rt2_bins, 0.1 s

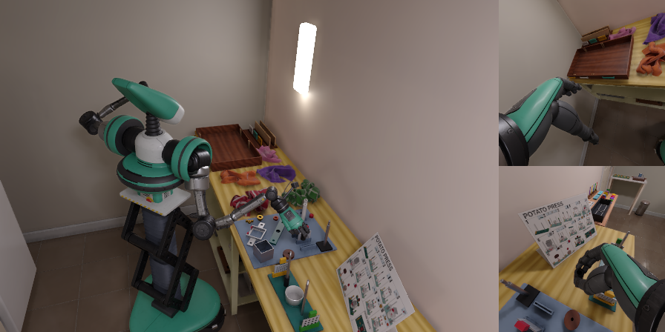R 142 -691 1054, 43 -30 -85, -58 -82 -1, 15, tips 15 34 124, 24 64 125, 6 63 125, -10 43 56, -22 42 51. L 394 314 1250, 0 0 -100, -100 0 0, 96, tips 15 12 123, 21 -106 124, 4 -106 125, -13 -107 122, -28 -104 102. Base. Camera -960 -1010 2044, 75 41 -52, 50 -86 4

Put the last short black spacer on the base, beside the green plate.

0 111 120 132 128 128 121 254 128 128 128 128 128 128 128 128 128 128 128 128 128 128 128 128 128 128 128 128 128 0 128 128 128 128 128 128 128 128 128 128 128 128 128 128 128 128 128 128
